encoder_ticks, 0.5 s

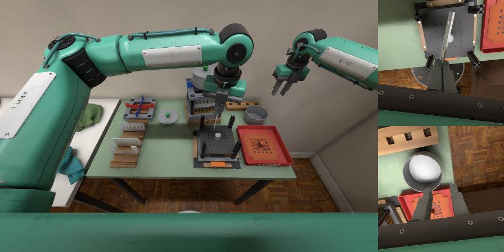R joints 98 55 -94 83 -86 92 -152, 656 -415 184, 0 0 -100, -1 -100 0, 30. L joints 99 6 -84 98 100 -96 76, 464 -100 244, 0 1 -100, -30 -95 -1, 1. Torso joints 568. Base. Head 0 50. Camera 133 -2 574, 64 0 -77, 0 -100 0
3158,2673,974,2987,1067,3097,320,30,3175,2111,1096,3167,3184,955,2916,1,568,0,0,2048,2047,2618

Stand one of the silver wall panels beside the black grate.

3157,2672,974,2987,1067,3095,322,30,3174,1975,1067,3051,3168,993,3114,0,570,0,0,2048,2048,2618
